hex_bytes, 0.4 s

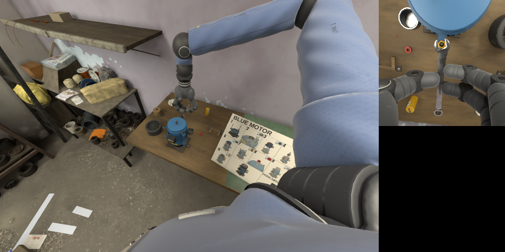R -26 535 583, -1 100 1, -94 -1 35, 3, tips 0 -14 159, 15 12 161, -15 11 160. Base. Head -20 49. Camera 710, 0 76 65, 100 0 0

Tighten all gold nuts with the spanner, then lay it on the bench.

7FD79C8038027F99D8FFF800800800800800800800800800800800800800800
